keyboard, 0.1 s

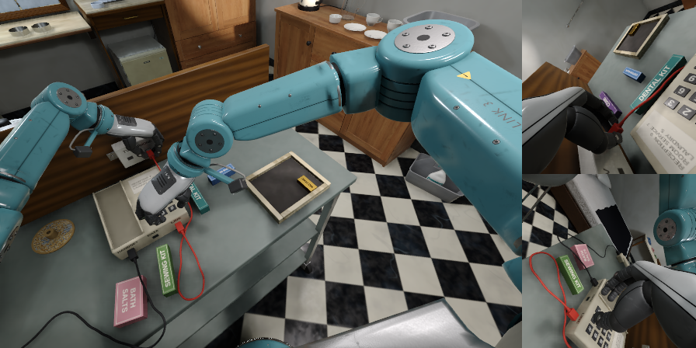R -187 415 254, -18 95 25, -81 0 -59, 29, tips 15 25 124, 24 69 125, 7 69 125. L -306 455 461, -7 99 13, -86 1 -52, 11, tips 16 -33 124, 23 -60 125, 6 -59 125. Base. Camera 554, 0 76 64, 100 0 0

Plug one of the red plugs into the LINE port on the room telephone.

L> x11 thumb 0 -2 0 index 0 1 0
